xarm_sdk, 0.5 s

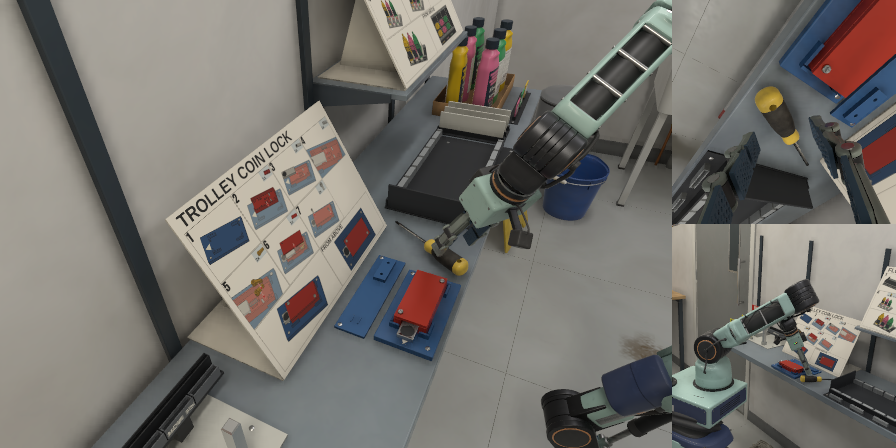R 458 -191 75, 28 -36 -89, 84 54 4, 60. Camera 585 472 615, 11 -78 -61, -99 -12 -3
arm.set_servo_cartesian([458.3, -190.9, 74.6, 177.2, 26.9, 121.2])
arm.set_gripper_position(371)

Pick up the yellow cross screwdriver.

arm.set_servo_cartesian([457.9, -194.3, 67.8, 179.7, 30.3, 126.6])
